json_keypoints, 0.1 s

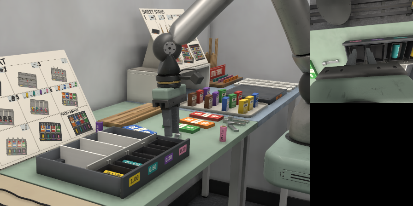R 358 308 88, -10 0 -99, 0 100 0, 29. Base. Camera -153 1290 415, 49 -84 -22, -86 -50 2
{"arm": {"points": [370.3, 307.2, 207.3, 358.4, 283.1, 87.8, 358.1, 332.2, 88.0]}, "base": [0.0, 0.0, 0.000]}

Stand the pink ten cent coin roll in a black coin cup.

{"arm": {"points": [379.1, 262.6, 203.9, 349.7, 232.7, 87.6, 349.4, 292.8, 87.7]}}
